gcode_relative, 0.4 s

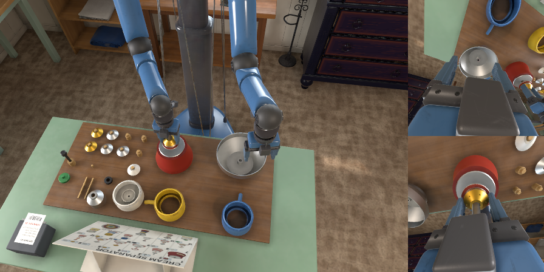R 450 -2 169, 0 0 -100, 0 -100 0, 57. L 541 360 290, 0 0 -100, 24 -97 0, 83. Base. Camera 1067 293 1197, -53 -13 -84, -18 98 -4

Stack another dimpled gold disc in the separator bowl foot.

T1 G91 G1 X0.1 Y0.6 Z-0.7 A0.0 B0.0 C0.0 S70.8
